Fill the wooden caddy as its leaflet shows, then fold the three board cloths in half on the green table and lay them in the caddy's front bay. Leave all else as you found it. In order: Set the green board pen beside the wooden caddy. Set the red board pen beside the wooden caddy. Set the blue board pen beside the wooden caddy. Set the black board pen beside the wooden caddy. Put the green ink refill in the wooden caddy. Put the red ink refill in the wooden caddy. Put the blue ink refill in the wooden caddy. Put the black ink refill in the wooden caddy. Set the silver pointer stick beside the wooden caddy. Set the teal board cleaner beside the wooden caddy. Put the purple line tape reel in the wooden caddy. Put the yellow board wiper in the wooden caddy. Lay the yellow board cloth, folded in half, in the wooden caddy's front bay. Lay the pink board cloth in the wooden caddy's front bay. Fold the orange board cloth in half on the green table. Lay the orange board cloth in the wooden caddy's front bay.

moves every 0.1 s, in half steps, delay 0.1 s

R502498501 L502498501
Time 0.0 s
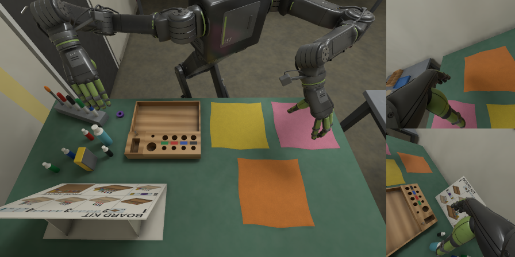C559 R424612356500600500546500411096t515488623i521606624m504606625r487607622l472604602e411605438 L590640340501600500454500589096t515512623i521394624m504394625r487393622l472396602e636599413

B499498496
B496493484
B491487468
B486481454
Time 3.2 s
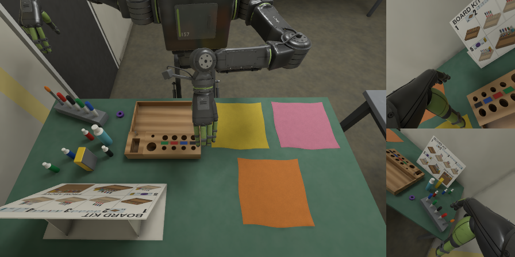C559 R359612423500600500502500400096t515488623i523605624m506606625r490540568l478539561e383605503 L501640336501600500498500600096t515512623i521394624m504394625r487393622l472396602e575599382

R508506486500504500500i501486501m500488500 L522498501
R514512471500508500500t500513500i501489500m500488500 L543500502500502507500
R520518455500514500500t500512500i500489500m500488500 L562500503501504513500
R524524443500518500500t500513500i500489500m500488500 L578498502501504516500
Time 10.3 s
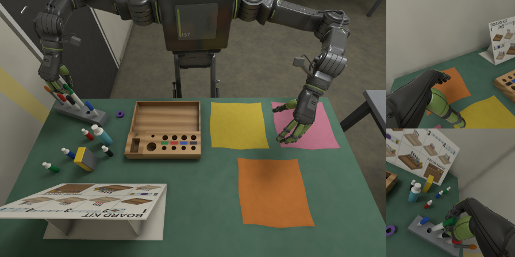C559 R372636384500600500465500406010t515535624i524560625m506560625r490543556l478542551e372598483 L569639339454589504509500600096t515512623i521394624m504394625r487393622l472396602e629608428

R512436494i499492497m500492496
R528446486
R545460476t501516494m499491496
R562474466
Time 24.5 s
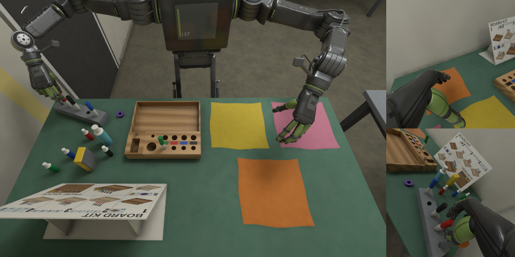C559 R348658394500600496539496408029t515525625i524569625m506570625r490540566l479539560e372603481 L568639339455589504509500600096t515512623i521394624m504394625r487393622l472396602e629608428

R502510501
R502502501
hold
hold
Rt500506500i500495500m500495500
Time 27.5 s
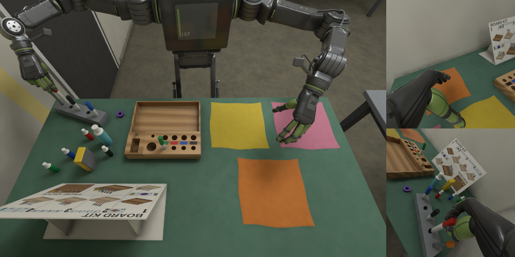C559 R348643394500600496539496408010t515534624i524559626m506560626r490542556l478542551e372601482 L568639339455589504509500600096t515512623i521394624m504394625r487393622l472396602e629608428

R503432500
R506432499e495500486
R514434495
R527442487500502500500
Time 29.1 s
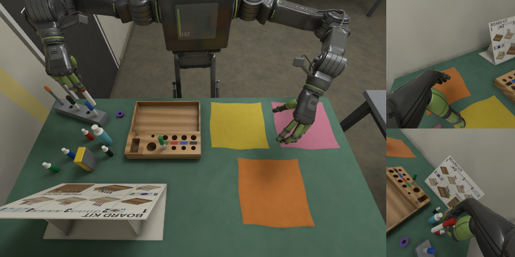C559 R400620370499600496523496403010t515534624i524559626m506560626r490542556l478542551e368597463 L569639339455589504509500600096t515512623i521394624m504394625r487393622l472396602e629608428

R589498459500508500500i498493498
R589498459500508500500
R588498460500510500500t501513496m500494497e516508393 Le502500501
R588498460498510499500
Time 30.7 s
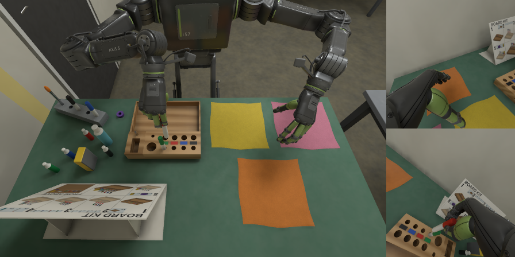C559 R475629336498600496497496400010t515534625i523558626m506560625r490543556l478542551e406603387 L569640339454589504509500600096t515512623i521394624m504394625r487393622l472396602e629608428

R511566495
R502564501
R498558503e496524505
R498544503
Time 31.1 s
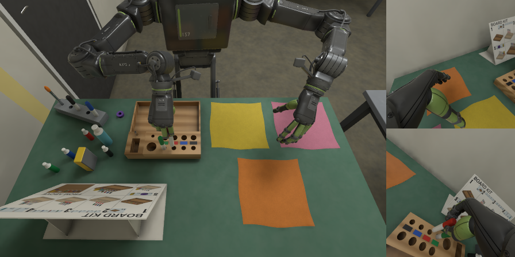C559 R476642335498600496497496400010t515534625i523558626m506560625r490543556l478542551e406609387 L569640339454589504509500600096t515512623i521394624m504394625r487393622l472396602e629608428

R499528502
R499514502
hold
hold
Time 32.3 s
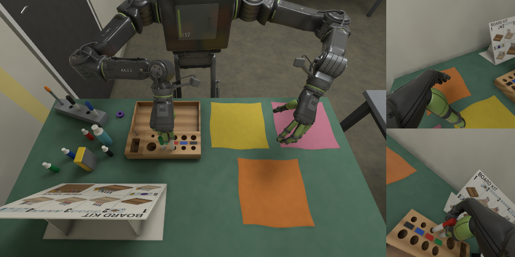C559 R476648335498600495497495400010t515534625i523558626m506560625r490543556l478542551e405612388 L569640339454589504509500600096t515512623i521394624m504394625r487393622l472396602e629608428

R498498503502502497500
R499498502502500497500
R497498500502500497500
R496498502501500496500
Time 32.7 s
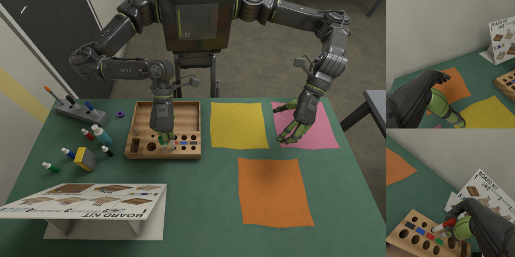C559 R476648335500600497496497400010t515534625i523558626m506560625r490543556l478542551e405612388 L569640339454589504509500600096t515512623i521394624m504394625r487393622l472396602e629608428

R498498503
hold
hold
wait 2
R499500502
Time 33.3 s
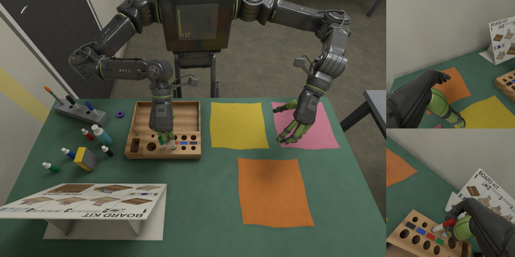C559 R476648335502600497496497400010t515534625i523558626m506560625r490543556l478542551e404612388 L569640339454589504509500600096t515512623i521394624m504394625r487393622l472396602e629608428

hold
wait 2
R500498503
R500500503499500502500
R499502502
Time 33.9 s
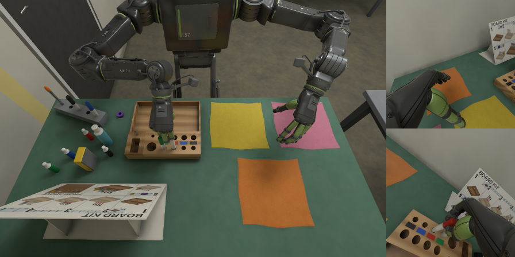C559 R476648335502600497496497400010t515534625i523558626m506560625r490543556l478542551e405612388 L569640339454589504509500600096t515512623i521394624m504394625r487393622l472396602e629608428

R499504502
R499508502
R498514503
R498518503
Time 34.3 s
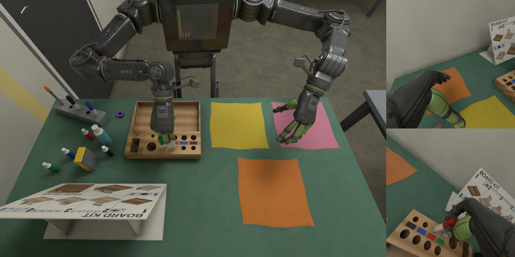C559 R476649335501600497496497400010t515534625i523558626m506560625r490543556l478542551e405613388 L569640339454589504509500600096t515512623i521394624m504394625r487393622l472396602e629608428

R497520500
R497520500
R498520503
R498518503
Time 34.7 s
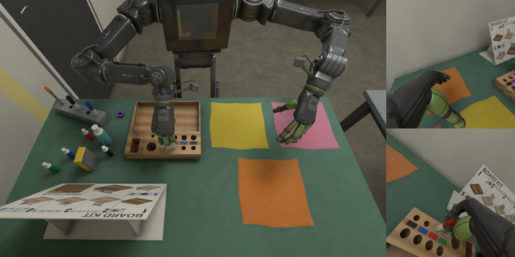C559 R476654335501600497496497400010t515534625i523558626m506560625r490543556l478542551e405616389 L569640339454589504509500600096t515512623i521394624m504394625r487393622l472396602e629608428

R499514502
R499510502
R499506502
hold
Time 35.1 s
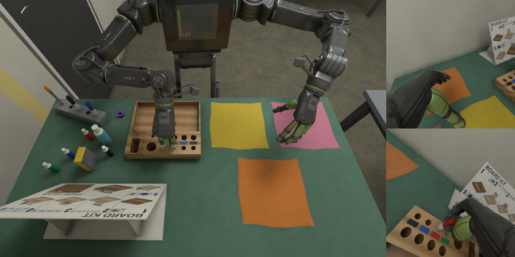C559 R476658335501600497496497400010t515534625i523558626m506560625r490543556l478542551e405617389 L569640339454589504509500600096t515512623i521394624m504394625r487393622l472396602e629608428

hold
hold
Rt500506498i500496499m500497499
Rt500501500i500499500m500499500
Rt500498500i500502500m500502500
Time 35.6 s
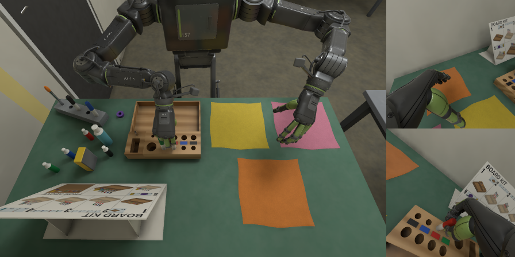C559 R476658335501600497496497400011t515533625i524558626m506560625r490543556l478542551e405618389 L569640339454589504509500600096t515512623i521394624m504394625r487393622l472396602e629608428

Rt500496500i500505500m500504500
Rt500491499i499512499m500511499r500499502l500499501
Rt500489499i500514499m500512499r500500504l501498505
Rt500492500i500509500m500507500r500499504l500499504
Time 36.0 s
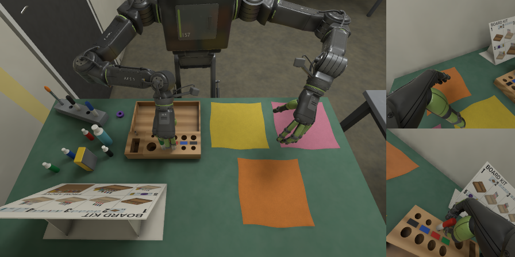C559 R476658335501600497496497400026t515527624i523567625m506568625r490542557l478541551e405618389 L569640339454589504509500600096t515512623i521394624m504394625r487393622l472396602e629608428

Rr501497504l501498504
Rt500499500r500498504l501499504
Ri500499500r500499505l501499504
Rt500501500
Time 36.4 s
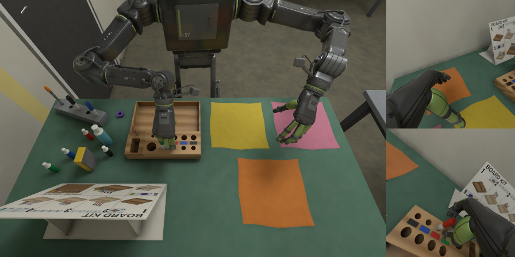C559 R476658335501600497496497400037t515521625i524573626m506572625r490540562l479539556e405618389 L569640339454589504509500600096t515512623i521394624m504394625r487393622l472396602e629608428

hold
hold
hold
R498492503
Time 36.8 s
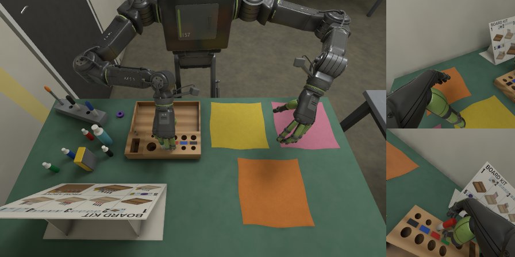C559 R476658335501600497496497400036t515521624i524572626m506572625r490540566l479539559e405618389 L569640339454589504509500600096t515512623i521394624m504394625r487393622l472396602e629608428

R498482503
R499468502
R499456502e502474494
R498444503e499468494
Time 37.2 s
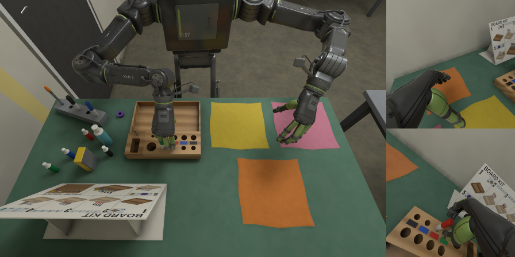C559 R476654335501600497496497400036t515522624i524572626m506572625r490540566l479539559e405614389 L569640339454589504509500600096t515512623i521394624m504394625r487393622l472396602e629608428

R492438504e498468496
R480442510
R464450519
R444468529
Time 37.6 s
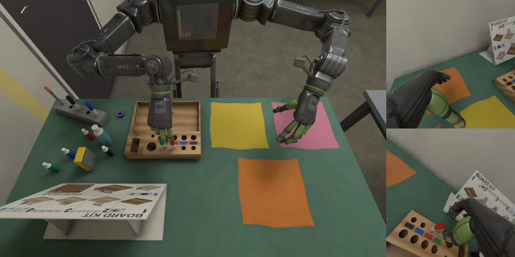C559 R474642336501600497496497400036t515522624i524572626m506572625r490540566l479539559e403609389 L569640339454589504509500600096t515512623i521394624m504394625r487393622l472396602e629608428

R429484537
R419494543
R417496543
R415498542
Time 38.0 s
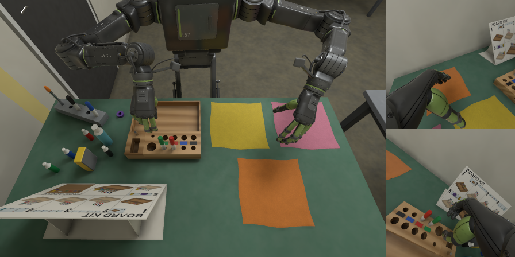C559 R460638343501600497496497400036t515522624i524572626m506572625r490540566l479539559e391608399 L569640339454589504509500600096t515512623i521394624m504394625r487393622l472396602e629608428

R415500545502500501500
R415498545e445482589
R417498543
R417498543
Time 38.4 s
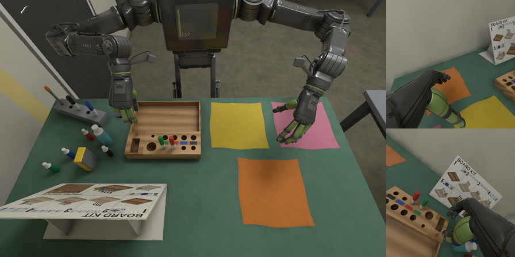C559 R439638353501600497496497400036t515522624i524572626m506572625r490540566l479539559e374605423 L569639339454589504509500600096t515512623i521394624m504394625r487393622l472396602e629607428

R415498545
R414496544
R417498543
R417498543
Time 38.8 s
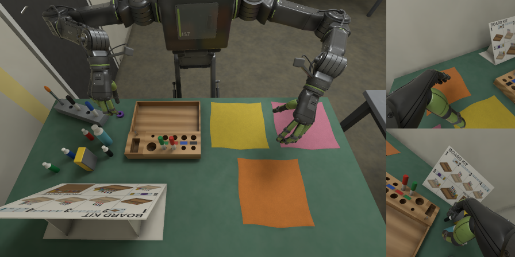C559 R422638362500600497496497400036t515522624i524572626m506572625r490540566l479539559e368602441 L569640339454589504509500600096t515512623i521394624m504394625r487393622l472396602e629608428

R417498543
R417498543e505482598
R417498543499500502500e512488588
R421500541
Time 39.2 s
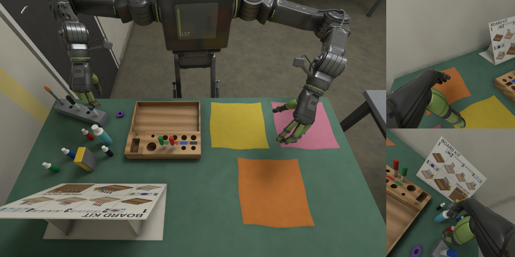C559 R401638372500600497496497400036t515522624i524572626m506572625r490540566l479539559e368596468 L569640339454589504509500600096t515512623i521394624m504394625r487393622l472396602e629608428

R427504539
R442518532
R458530521
R473540513
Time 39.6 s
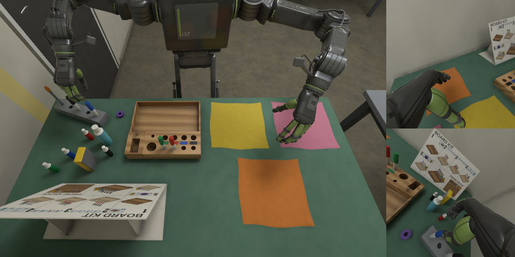C559 R387641379500600496496496400036t515522624i524572626m506572625r490540566l479539559e371594480 L569639339454589504509500600096t515512623i521394624m504394625r487393622l472396602e629608428

R484548508
R495552504
R500552503
R502548501e497508490
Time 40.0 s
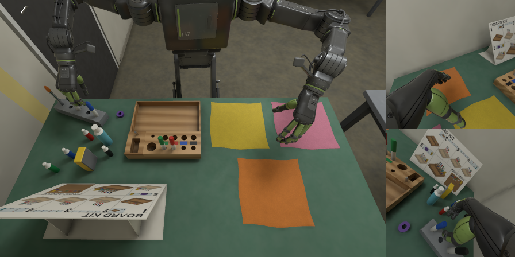C559 R383650381500600497496497400036t515522624i524572626m506572625r490540566l479539559e372593480 L569639339454589504509500600096t515512623i521394624m504394625r487393622l472396602e629608428

R502542501
R502528501
R502516501
hold
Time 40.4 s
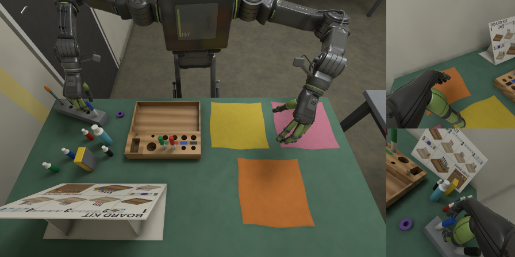C559 R383660381499600497497497400036t515522624i524572626m506572625r490540566l479539559e371594479 L569639339454589504509500600096t515512623i521394624m504394625r487393622l472396602e629608428

R500500500
hold
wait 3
R503498500
hold
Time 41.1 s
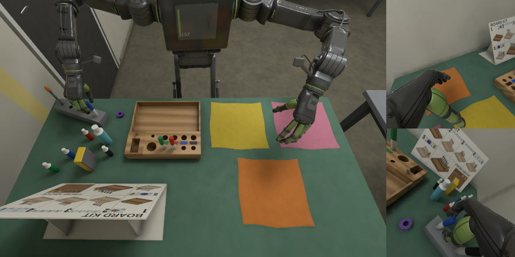C559 R383661381499600497496497400036t515522624i524572626m506572625r490540566l479539559e371594478 L569639339454589504509500600096t515512623i521394624m504394625r487393622l472396602e629608428

R503496500
hold
hold
hold
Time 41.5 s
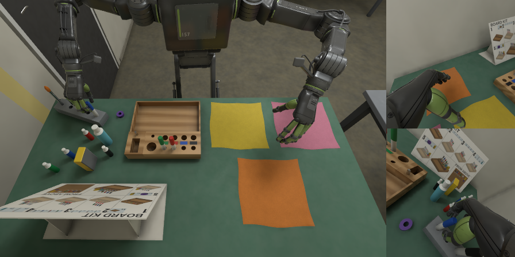C559 R384660380499600497496497400036t515522624i524572626m506572625r490540566l479539559e371594478 L569639339454589504509500600096t515512623i521394624m504394625r487393622l472396602e629608428

Rt500505500i500494500m500495500
hold
Rt500505500i500494500m500495500
Rt500505500i500494500m500495500
Rt500504500i500494500m500495500
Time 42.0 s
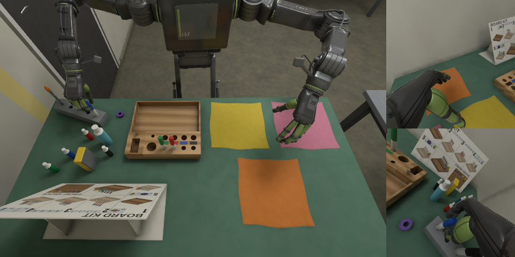C559 R384660380499600497496497400023t515528625i524565626m506566625r490540566l479539559e371594478 L569639339454589504509500600096t515512623i521394624m504394625r487393622l472396602e629608428

Rt500505500i500494500m500495500
Rt500504500i500494500m500495500
Rt500505500i500494500m500495500
Rt500500499i500493500m500494500
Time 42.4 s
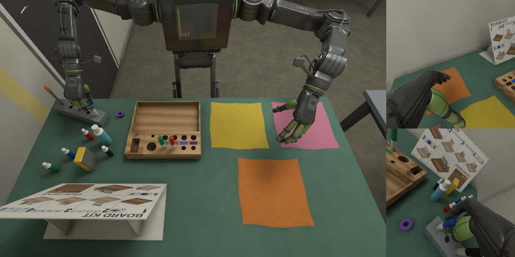C559 R384660380499600497496497400013t515531625i524559626m506561626r490540566l479539559e371594478 L569639339454589504509500600096t515512623i521394624m504394625r487393622l472396602e629608428

Rt500504499i500498499m500498499
Rt501511497i499497498m500497498r500500498l500501499
Rt502518495i499496497m499496497r500500497l501500497
Ri498494498m499494497l501500497
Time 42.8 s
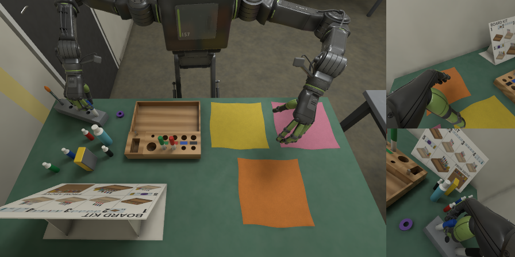C559 R384660380499600497496497400011t515532624i524557626m507560626r490540565l479539558e371594478 L569639339454589504509500600096t515512623i521394624m504394625r487393622l472396602e629608428

Ri498492497m499492496r500500497l501501497
Rr500500497l501500497
Rt501514496m500492497l500500498
Rr500500497l500500498
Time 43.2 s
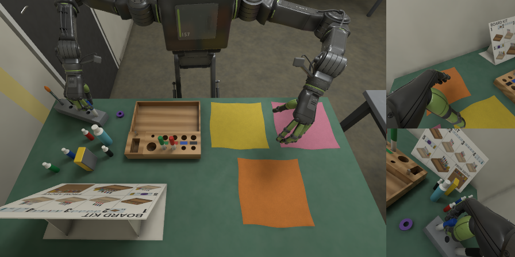C559 R384661380499600497496497400009t515534624i524557625m505560625r490540561l479539555e371594478 L569639339454589504509500600096t515512623i521394624m504394625r487393622l472396602e629608428

R500494500
R502488501
R502476501r500501498l500501498
R502462501
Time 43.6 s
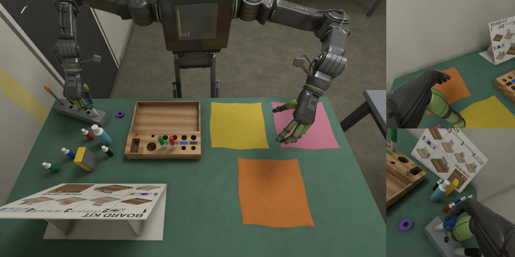C559 R384659380499600497496497400010t515533624i524557625m506560625r490540558l479540553e371594479 L569639339454589504509500600096t515512623i521394624m504394625r487393622l472396602e629608428

R500448500
R500438500r500501499l500501499
R502434501
R502434501e501504506
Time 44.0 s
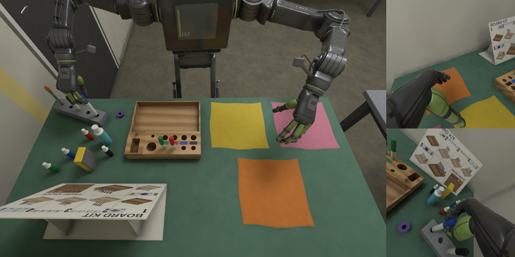C559 R384647380499600497496496400010t515533624i524557625m506560625r490541557l478541551e372593480 L569639339454589504509500600096t515512623i521394624m504394625r487393622l472396602e629608428

R502434501t500514495r499502499l500501500e499508502
R500434500e498504496
R504434498e495504489
R508436496
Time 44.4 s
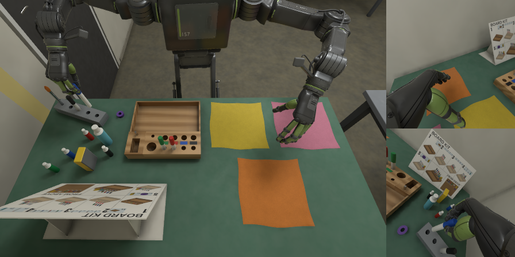C559 R384631380499600497496497400010t515533624i524556625m506560625r490543556l478542551e371594480 L569639339454589504509500600096t515512623i521394624m504394625r487393622l472396602e629608428

R519440491
R536452484
R558468475
R576484466
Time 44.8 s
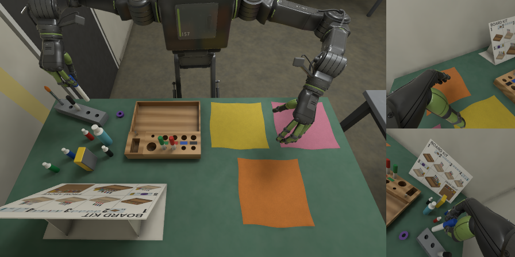C559 R390621378500600496496496400010t515533624i524556625m506560625r490543556l478542551e370595475 L569639339455589504509500600096t515512623i521394624m504394625r487393622l472396602e629608428

R584494462
R585498461
R587498462
R587498462
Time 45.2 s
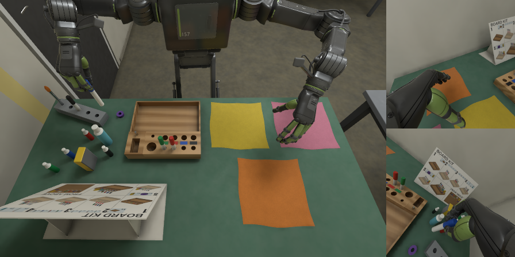C559 R411620368500600497496497400009t515534624i523555625m506560626r490543556l478542551e367598451 L569639339455589504509500600096t515512623i521394624m504394625r487393622l472396602e629608428

R587498462
R587498462t501514496i499496499m500491496
R587498462e534514386
R587498462 L500498503
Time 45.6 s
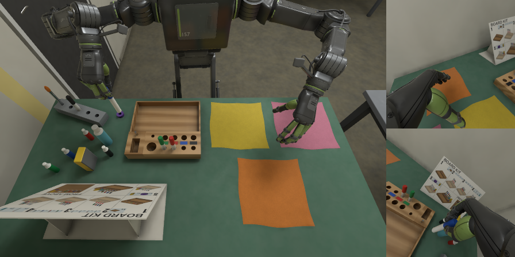C559 R428620361500600497496497400009t515534624i523555625m506560626r490543556l478542551e371602432 L569640339455589504509500600096t515512623i521394624m504394625r487393622l472396602e629608428

R586498464
R586498464
R586498464
R586498464
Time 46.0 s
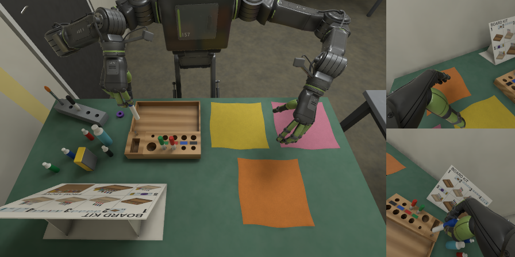C559 R449620351500600497496497400009t515534624i523555625m506560626r490543556l478542551e385604404 L569640339454589504509500600096t515512623i521394624m504394625r487393622l472396602e629608428

R586498464
R586498464
R584502462
R581504463e574488450
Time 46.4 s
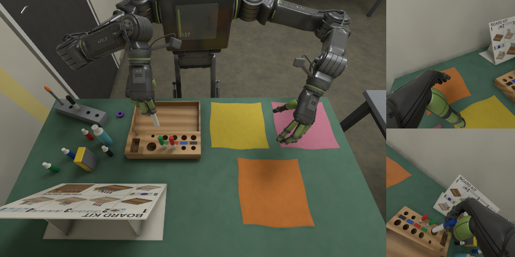C559 R466621343500600497496497400009t515534624i523555625m506560626r490543556l478542551e398604392 L569640339454589504509500600096t515512623i521394624m504394625r487393622l472396602e629608428

R572512469
R560524475497500500500
R546540481
R531552488
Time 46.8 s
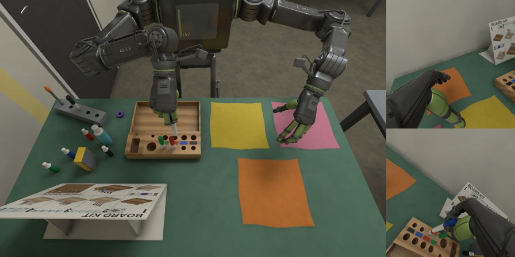C559 R482625336499600497496496400009t515534624i523555625m506560626r490543556l478542551e412603383 L569640339454589504509500600096t515512623i521394624m504394625r487393622l472396602e629608428

R519560491
R510564497
R502562501
R498556503
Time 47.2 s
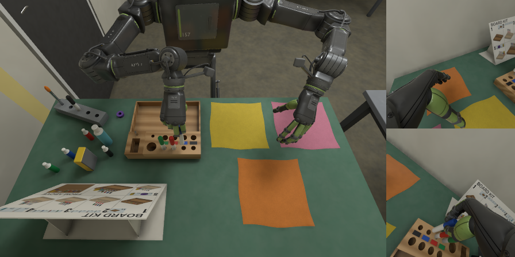C559 R486639335499600496496496400009t515534624i523555625m506560626r490543556l478542551e416610382 L569640339454589504509500600096t515512623i521394624m504394625r487393622l472396602e629608428

R498544503m500490495
R499528502
R499514502
hold
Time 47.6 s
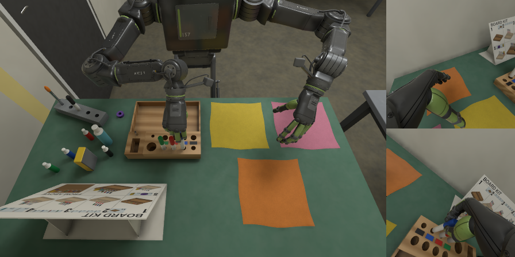C559 R486648335499600496496496400009t515534624i523555625m506560626r490543556l478542551e415616383 L569640339454589504509500600096t515512623i521394624m504394625r487393622l472396602e629608428

hold
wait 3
R495496504
hold
hold
